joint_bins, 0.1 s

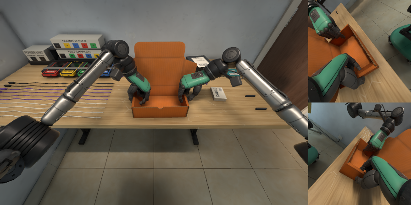R joints 67 37 -41 83 96 -84 -57, 564 -127 840, 0 13 -99, 1 99 13, 0, tips 15 37 123, 16 57 125, 7 45 62, -10 43 56, -22 42 51. L joints 72 19 -44 82 66 -101 -43, 562 75 834, -1 30 -95, -3 95 30, 10, tips 15 -29 123, 15 -64 124, 7 -44 65, -10 -42 58, -22 -41 52. Torso joints 155. Base. Head 0 31. Camera 194 0 1196, 71 0 -71, 0 -100 0

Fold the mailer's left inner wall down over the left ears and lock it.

128 128 128 128 128 128 128 0 128 128 128 128 128 128 128 128 128 128 128 128 128 128 128 128 128 128 128 128 128 128 0 128 126 127 128 130 127 128 128 127 127 127 127 128 128 128 128 128 128 128 128 128
